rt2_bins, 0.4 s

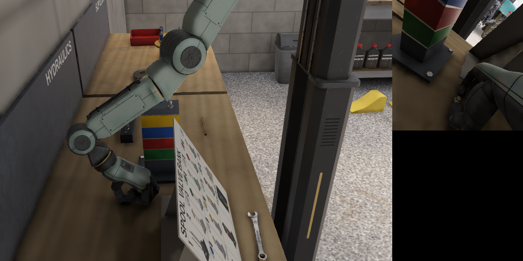R 442 183 -2, 1 0 -100, -100 4 -1, 11, tips 22 35 129, 24 78 130, 8 53 89, -13 49 80. Base. Camera 340 1043 733, -7 -86 -50, -100 8 1

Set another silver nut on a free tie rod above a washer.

0 128 128 128 128 128 128 249 128 130 128 129 123 128 128 128 128 128 128 128 128 128 128
